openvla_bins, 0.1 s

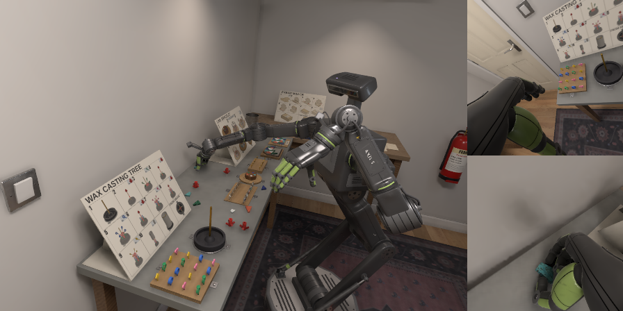R -215 78 1639, -31 88 35, -12 -40 91, 14, tips 17 27 106, 17 67 108, 6 44 75, -10 40 66, -21 39 60. L 168 79 789, -8 92 40, 98 -1 22, 96, tips 15 12 123, 21 -106 124, 4 -106 125, -13 -107 122, -28 -104 102. Base. Camera 736, 7 -91 -40

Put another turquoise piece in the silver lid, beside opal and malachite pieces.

128 127 128 128 125 127 25 128 131 128 128 124 128 128 128 128 128 128 128 128 128 128 128 128 128 128 128 128 255 128 128 128 128 128 128 128 128 128 128 128 128 128 128 128 128 128 128
